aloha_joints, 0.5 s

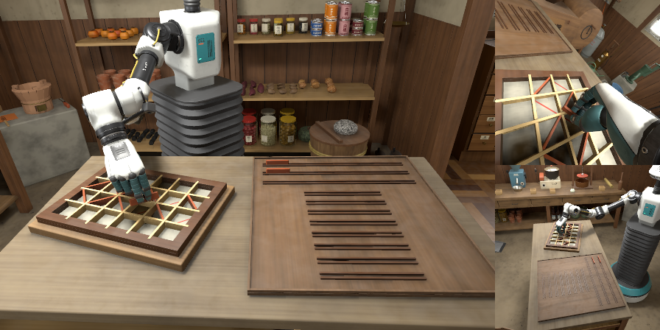R joints 50 42 66 40 -79 -1, 591 -550 72, 4 12 -99, 98 -22 1, 0, tips 15 40 125, 21 56 125, 3 55 124, -9 38 59, -21 38 54. Torso joints 305. Base. Camera 1271 -789 531, -67 55 -50, 65 76 -3
[0.868, 0.725, 1.152, 0.692, -1.381, -0.024, 0.00, 0.015, 0.040, 0.125, 0.021, 0.056, 0.125, 0.003, 0.055, 0.124, -0.009, 0.038, 0.059, -0.021, 0.038, 0.054, 0.305, 0.000, 0.000, 0.000]

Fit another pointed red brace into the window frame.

[0.875, 0.749, 1.120, 0.733, -1.363, -0.071, 0.00, 0.016, 0.052, 0.121, 0.021, 0.052, 0.124, 0.004, 0.050, 0.121, -0.010, 0.038, 0.059, -0.020, 0.038, 0.055, 0.305, 0.000, 0.000, 0.000]
